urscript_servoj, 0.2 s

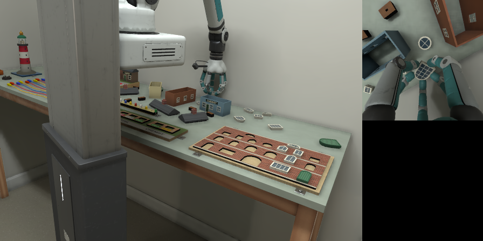R joints -20 53 91 0 35 4, 601 195 916, 0 0 -100, 96 27 0, 37, tips 0 -25 147, 28 -9 147, 15 21 147, -16 24 147, -25 -8 147. Torso joints 829. Base. Camera -349 -705 1244, 61 71 -35, 77 -63 6
servoj([-0.3421, 0.9302, 1.5954, 0.0048, 0.6112, 0.0694])
rq_move(195)
set_thumb([0.000, -0.025, 0.147])
set_index([0.028, -0.009, 0.147])
set_middle([0.015, 0.021, 0.147])
set_ring([-0.016, 0.024, 0.147])
set_little([-0.025, -0.008, 0.147])
set_torso([0.829])
set_base([0.000, 0.000, 0.0000])

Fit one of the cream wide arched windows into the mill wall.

servoj([-0.2925, 0.8364, 1.7148, 0.0044, 0.5876, -0.0638])
rq_move(219)
set_thumb([0.000, -0.020, 0.145])
set_index([0.022, -0.007, 0.145])
set_middle([0.013, 0.018, 0.145])
set_ring([-0.013, 0.018, 0.145])
set_little([-0.019, -0.006, 0.145])
set_base([0.000, 0.000, 0.0001])
